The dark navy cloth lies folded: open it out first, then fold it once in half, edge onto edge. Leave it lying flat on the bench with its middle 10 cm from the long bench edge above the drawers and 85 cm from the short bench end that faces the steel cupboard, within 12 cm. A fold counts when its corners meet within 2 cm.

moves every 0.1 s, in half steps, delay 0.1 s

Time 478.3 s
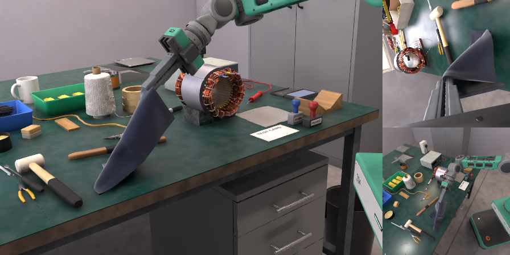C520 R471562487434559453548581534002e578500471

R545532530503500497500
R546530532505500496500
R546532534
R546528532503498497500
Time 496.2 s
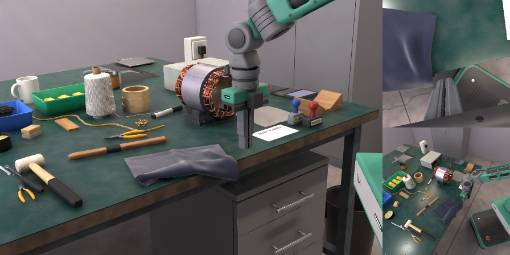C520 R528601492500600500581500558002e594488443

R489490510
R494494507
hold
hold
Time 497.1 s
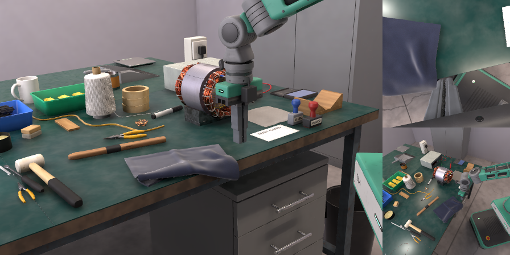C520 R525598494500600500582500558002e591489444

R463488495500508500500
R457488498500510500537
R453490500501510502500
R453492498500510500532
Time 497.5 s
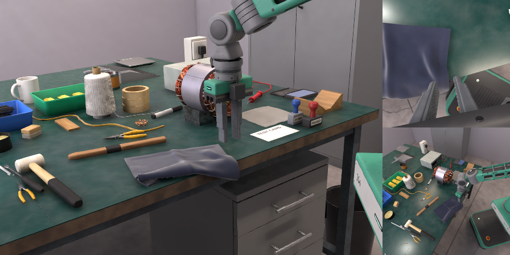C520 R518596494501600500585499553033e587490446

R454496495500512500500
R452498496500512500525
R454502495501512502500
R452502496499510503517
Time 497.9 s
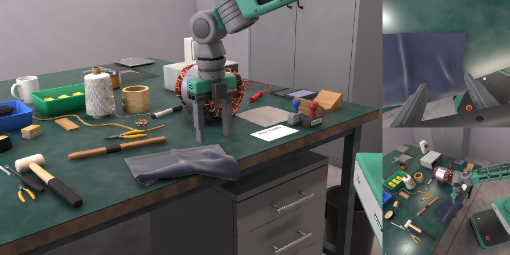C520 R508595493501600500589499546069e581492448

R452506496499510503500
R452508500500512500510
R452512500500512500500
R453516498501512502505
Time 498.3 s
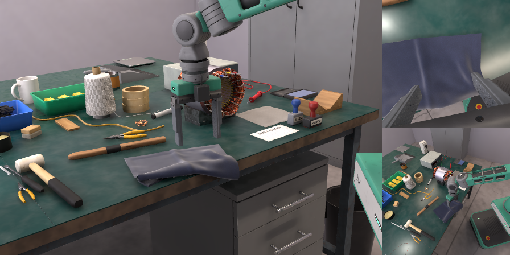C520 R498596492501600500592499539094e574496450

R457516498501510502500
R463512497501508502500
R472512497500506500500
R483508497500504500500
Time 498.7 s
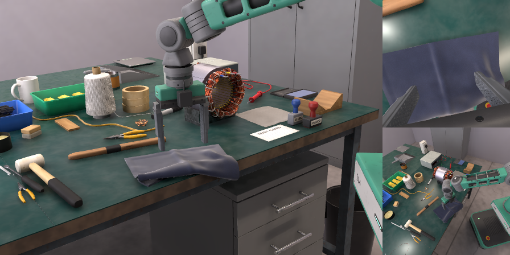C520 R489599492501600500595499531099e566501452

hold
R498500501501502502505
hold
R500500500
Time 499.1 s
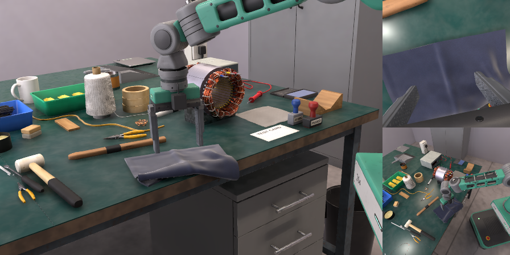C520 R487600492501600500596499530099e565502452

hold
R500500500500500500505
R500500500500500500497
hold
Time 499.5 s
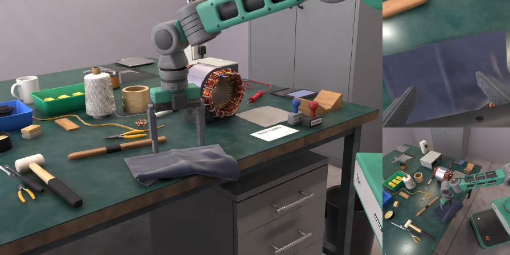C520 R487600492500600500596500529104e566502452

hold
hold
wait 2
R500508500
R499516498
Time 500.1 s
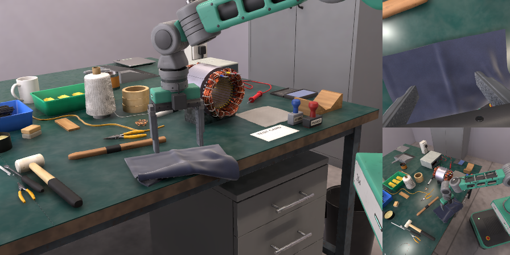C520 R487600492500600500596500529101e566502452

R501520497
R502516499498498501500
R502516499
R502518499
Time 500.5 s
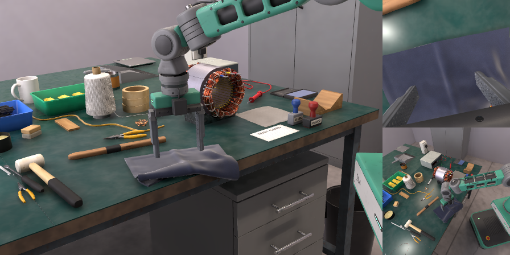C520 R487603491500600500595500530101e565503453

hold
R500506500
hold
hold
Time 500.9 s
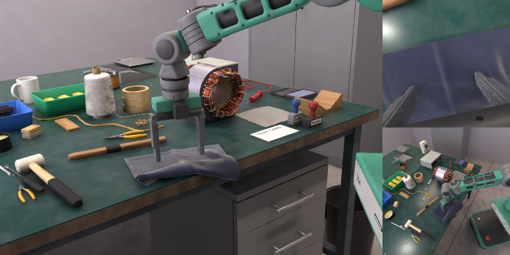C520 R487606491500600500595500530101e565503453

hold
hold
R500504500
R500508500
R500508500
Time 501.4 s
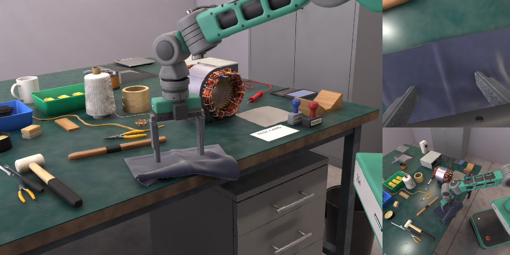C520 R487606491500600500595500530101e565504453

R500506500
R499506498
R499508498500502500500
R500508500
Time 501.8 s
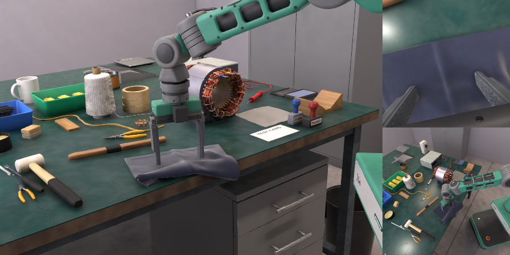C520 R487608491500600500595500530101e564504453

R501506502
R500506500
R500506500
R500508500
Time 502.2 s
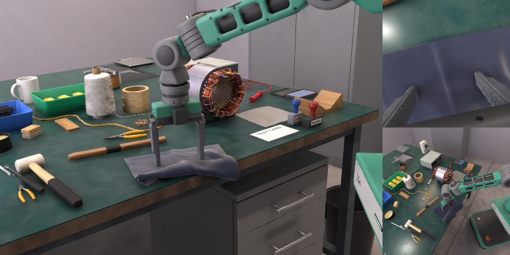C520 R487609491500600500596500529101e564505453

R500510500
R500500500
hold
hold
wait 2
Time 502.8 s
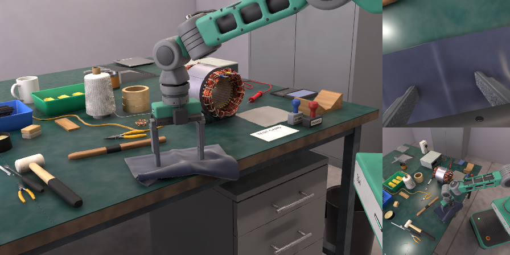C520 R487609491500600500596500529101e564505453

hold
R500502500502500499504
R501504497502498499500
R502506495502496499503
R502506490500492500500
R502506486500490500506
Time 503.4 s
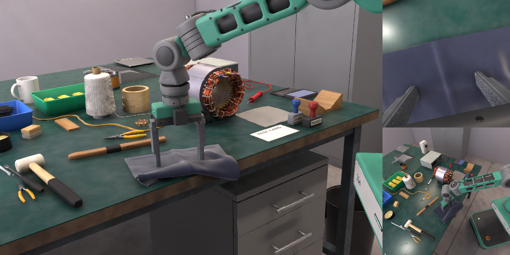C520 R487609491500600501595500530101e564504453

R502506481500488500500
R502508479499486498505
R503508479499486498500
R503508479499488498500
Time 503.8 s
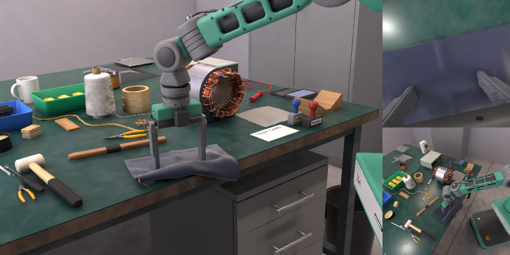C520 R487609488500600501593500537108e565503451

R505508478499488498500
R505508478497488499500
R505508478497488499500
R505510478499488498500
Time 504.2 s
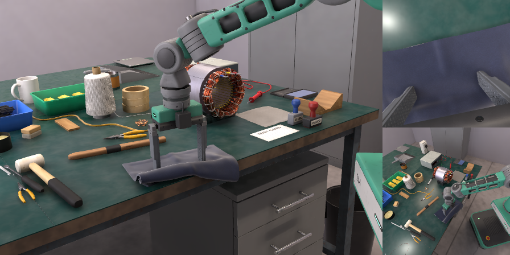C520 R488609485499600501589500545108e565502450

R504510476499490498500
R507508477499490498500
R507508477497490499500
R507508477497492499500
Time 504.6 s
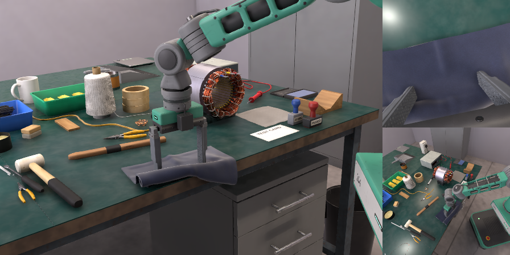C520 R488609481499600502586500551108e566501448

R507510477499492498500
R507510477499492498500
R508508479499492498500
R508508483
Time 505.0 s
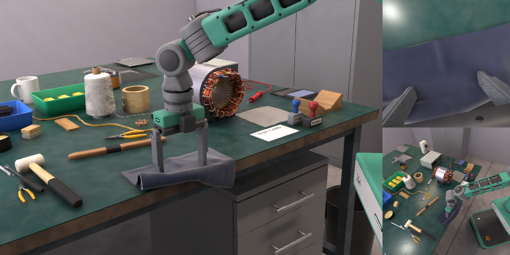C520 R489609478499600502583500556108e568500446

R507510486497496499500
R506510489
hold
hold
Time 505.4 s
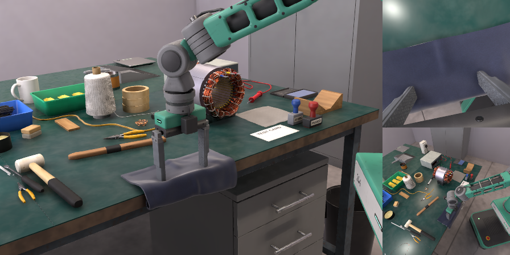C520 R490609476499600501581500558108e568499446

hold
hold
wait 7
R500508496
R497508497
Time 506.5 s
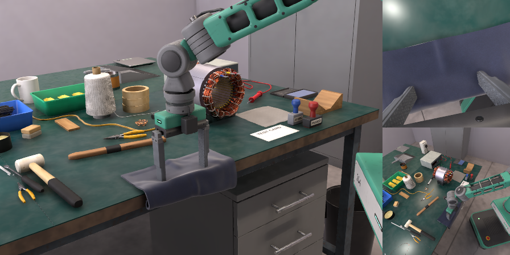C520 R490609476499600501581500558108e568499446

R491510500
R486508502499500498500
R480508505
R478508506
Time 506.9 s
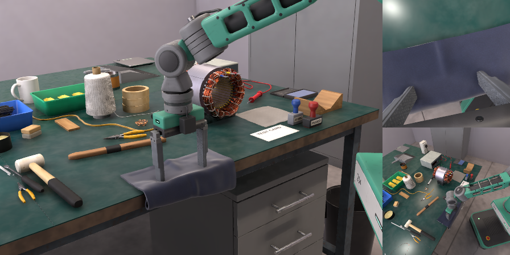C520 R489609476500600501581500558108e567500446

R479508507
R477506508500500500500
R477506508
R477508508
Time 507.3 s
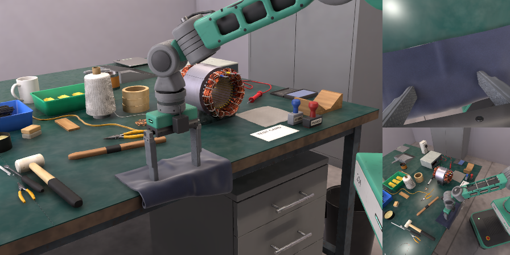C520 R485609477500600500581500558108e564503447

R478506510
R478506510
R478508510500500500500
R477508508
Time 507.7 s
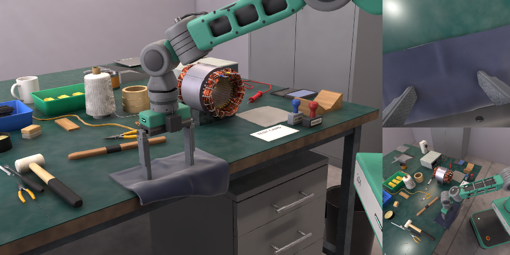C520 R481609479500600500581500558108e561505449

R477508508
R477506508
R477508508
R478508510
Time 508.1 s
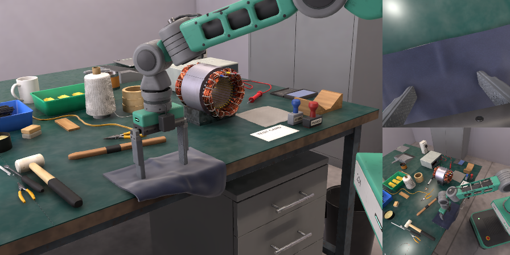C520 R477609480501600499581500559108e558508450

R480506509
R477508508
R477508508
R481508507499502498500
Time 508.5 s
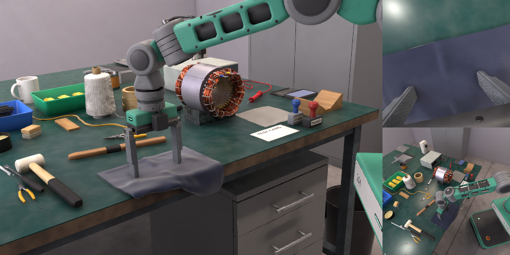C520 R473609482501600499581500559108e555511451

R485508507
R489508505
R493508503
hold
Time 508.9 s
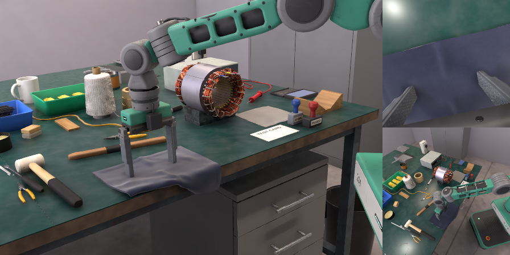C520 R470609483501600499581500558108e552514452

hold
hold
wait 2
R495508503
R491508504
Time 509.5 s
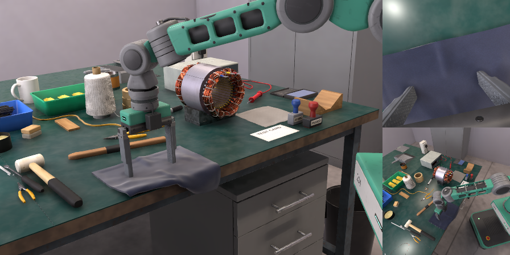C520 R470609483501600499581500558108e552514452

R487508506
R485508507
R484508508
R482508508
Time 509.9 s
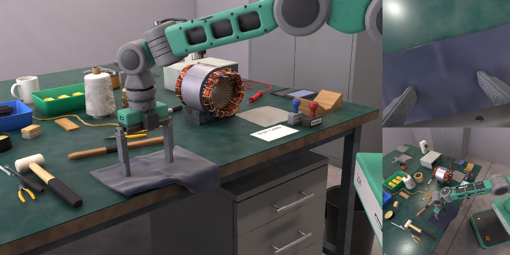C520 R468609484501600499581500558108e550517453

R481508511
R481508511
R481508511
R482508508
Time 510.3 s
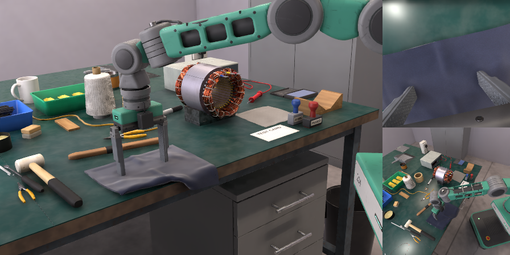C520 R464609486501600499581500558108e548521455

R480508509
R480508509
R482508508
R484508508
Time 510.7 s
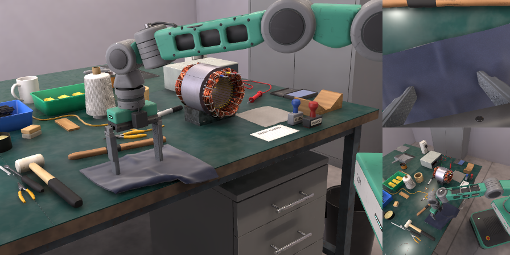C520 R461609487501600499581500558108e545524455

R485508507
R490508507
hold
hold
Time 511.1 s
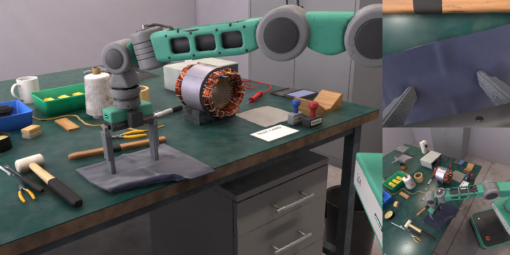C520 R459609488501600499581500558108e544528456

R496508502
R496508502502500499500
hold
hold
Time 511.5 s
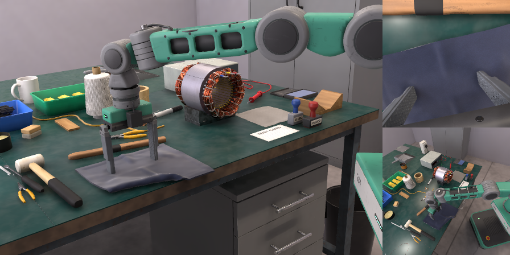C520 R458609488501600499581500558108e543528456

hold
R500510500
R503510497
R506508493
R510508489
R515510484
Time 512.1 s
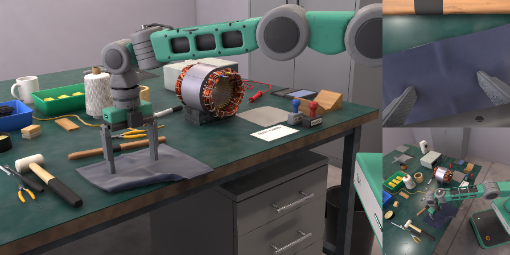C520 R459609488501600499581500558108e544526455

R518510483
R519510480
R521510479
R521510479
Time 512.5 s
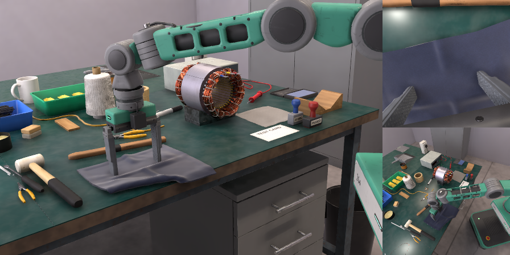C520 R461609485500600500581500558108e547521454

R519510480
R519510480
R521510479
R521510479
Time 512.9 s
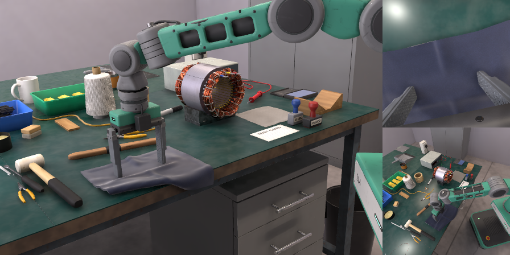C520 R464609482500600500581500558108e549517452

R519510480
R517510483
R514510487
R511510490
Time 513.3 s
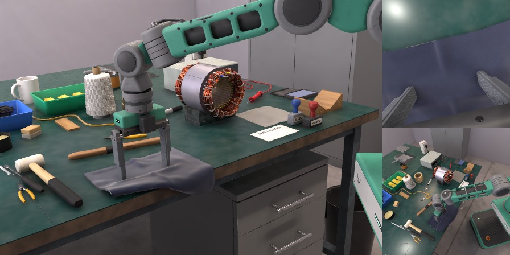C520 R467609479500600500581500558108e551515450

R507510492
hold
hold
hold
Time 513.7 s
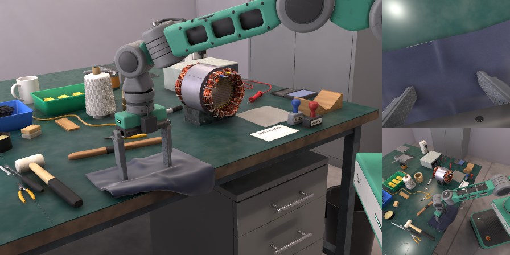C520 R468609478500600500581500558108e552514450

R505506497
R504500500
R503494501
R500486504500500500500
R495484509
